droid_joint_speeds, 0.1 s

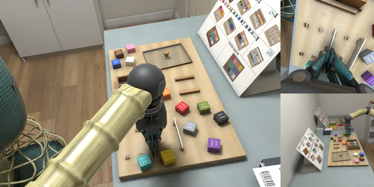R joints 130 74 57 117 102 91 -41, 606 -437 50, 0 0 -100, 99 -17 0, 2. Torso joints 444. Camera 499 -866 691, 15 69 -71, 95 -30 -10

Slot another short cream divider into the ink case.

[0.08, -0.01, 0.03, -0.02, 0.07, 0.09, 0.00, 1.00, 0.000]
